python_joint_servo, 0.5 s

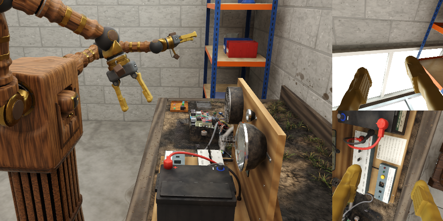R joints 172 11 27 118 -40 -45 144, 427 -157 1092, 40 -7 -92, -91 7 -40, 71. L joints 131 76 53 84 -13 29 -48, 616 625 1208, 90 37 21, -27 88 -40, 48. Torso joints 329. Camera 570 -1024 1386, -5 94 -35, 100 6 0
right.servo_j([3.002, 0.193, 0.474, 2.058, -0.693, -0.786, 2.505])
right.gripper.move(0.071)
left.servo_j([2.282, 1.325, 0.917, 1.468, -0.221, 0.508, -0.843])
left.gripper.move(0.048)
torso.move(0.329)

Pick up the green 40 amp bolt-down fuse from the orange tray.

right.servo_j([3.030, 0.193, 0.474, 2.058, -0.692, -0.787, 2.505])
left.servo_j([2.439, 1.224, 0.463, 1.215, -0.993, -0.048, -1.495])
